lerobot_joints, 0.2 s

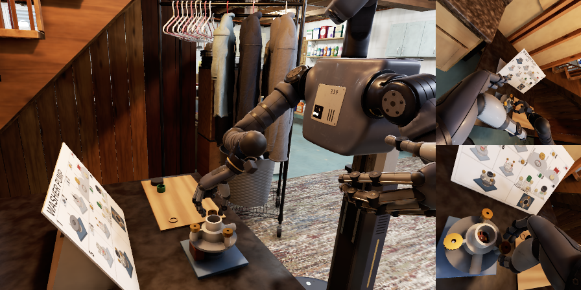R joints 48 5 -71 98 11 -107 85, 491 48 874, 0 0 -100, 96 -27 0, 31, tips 15 24 124, 24 70 125, 6 70 125, -10 40 66, -21 39 60. L joints -11 40 63 116 -72 94 -112, 353 408 1144, 22 -97 -11, -88 -25 41, 96, tips 15 12 123, 21 -106 124, 4 -106 125, -13 -107 122, -28 -104 102. Torso joints 708. Base. Camera 696 717 1281, -29 -91 -29, -95 30 3
{"right_j1.pos": 48.4, "right_j2.pos": 4.6, "right_j3.pos": -71.3, "right_j4.pos": 98.3, "right_j5.pos": 10.5, "right_j6.pos": -106.7, "right_j7.pos": 84.7, "right_grip.pos": 33, "right_thumb_x.pos": 15.3, "right_thumb_y.pos": 23.5, "right_thumb_z.pos": 124.1, "right_index_x.pos": 23.5, "right_index_y.pos": 70.0, "right_index_z.pos": 125.1, "right_middle_x.pos": 6.3, "right_middle_y.pos": 69.7, "right_middle_z.pos": 125.1, "right_ring_x.pos": -9.8, "right_ring_y.pos": 40.5, "right_ring_z.pos": 66.3, "right_little_x.pos": -21.2, "right_little_y.pos": 39.4, "right_little_z.pos": 59.9, "left_j1.pos": -10.6, "left_j2.pos": 40.1, "left_j3.pos": 62.6, "left_j4.pos": 116.1, "left_j5.pos": -72.2, "left_j6.pos": 93.8, "left_j7.pos": -112.0, "left_grip.pos": 100, "left_thumb_x.pos": 15.1, "left_thumb_y.pos": 12.0, "left_thumb_z.pos": 123.1, "left_index_x.pos": 21.1, "left_index_y.pos": -105.7, "left_index_z.pos": 124.2, "left_middle_x.pos": 4.0, "left_middle_y.pos": -106.2, "left_middle_z.pos": 125.3, "left_ring_x.pos": -12.6, "left_ring_y.pos": -106.9, "left_ring_z.pos": 121.5, "left_little_x.pos": -28.1, "left_little_y.pos": -104.4, "left_little_z.pos": 102.2, "t1.pos": 708.4, "forward.pos": 0.0, "left.pos": 0.0, "turn_left.pos": 0.0}

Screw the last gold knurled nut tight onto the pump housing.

{"right_j1.pos": 49.1, "right_j2.pos": 8.7, "right_j3.pos": -71.9, "right_j4.pos": 101.8, "right_j5.pos": 13.7, "right_j6.pos": -99.5, "right_j7.pos": 76.6, "right_grip.pos": 33, "right_thumb_x.pos": 15.1, "right_thumb_y.pos": 23.3, "right_thumb_z.pos": 124.1, "right_index_x.pos": 23.5, "right_index_y.pos": 70.0, "right_index_z.pos": 125.1, "right_middle_x.pos": 6.2, "right_middle_y.pos": 69.4, "right_middle_z.pos": 125.3, "right_ring_x.pos": -9.9, "right_ring_y.pos": 40.5, "right_ring_z.pos": 66.4, "right_little_x.pos": -21.7, "right_little_y.pos": 39.3, "right_little_z.pos": 59.2, "left_j1.pos": -10.6, "left_j2.pos": 40.1, "left_j3.pos": 62.6, "left_j4.pos": 116.2, "left_j5.pos": -72.3, "left_j6.pos": 93.7, "left_j7.pos": -111.9, "left_grip.pos": 100, "left_thumb_x.pos": 15.0, "left_thumb_y.pos": 12.0, "left_thumb_z.pos": 123.1, "left_index_x.pos": 21.1, "left_index_y.pos": -105.6, "left_index_z.pos": 124.2, "left_middle_x.pos": 4.0, "left_middle_y.pos": -106.2, "left_middle_z.pos": 125.3, "left_ring_x.pos": -12.6, "left_ring_y.pos": -106.9, "left_ring_z.pos": 121.5, "left_little_x.pos": -28.2, "left_little_y.pos": -104.4, "left_little_z.pos": 102.2, "t1.pos": 708.4, "forward.pos": 0.1, "left.pos": 0.0, "turn_left.pos": 0.0}
